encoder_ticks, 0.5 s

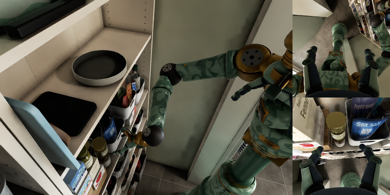R joints 46 56 -71 98 -164 85 15, 423 -351 1253, 42 -62 -66, -83 -56 1, 67, tips 0 -39 96, 0 38 97. L joints 138 11 -98 83 -43 97 -18, 301 -40 1633, 0 0 -100, 0 -100 0, 83, tips 0 50 96, 0 -49 97. Torso joints 790. Camera 590 -6 1859, -47 -55 -69, -78 62 3
2577,2689,1237,3158,182,3016,2222,67,0,-39,96,0,38,97,3618,2168,932,2995,1554,3154,1847,83,0,50,96,0,-49,97,790

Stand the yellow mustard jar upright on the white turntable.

2588,2646,1236,3015,180,2922,2185,67,0,-39,96,0,39,96,3618,2167,932,2995,1554,3154,1847,83,0,50,96,0,-49,97,790
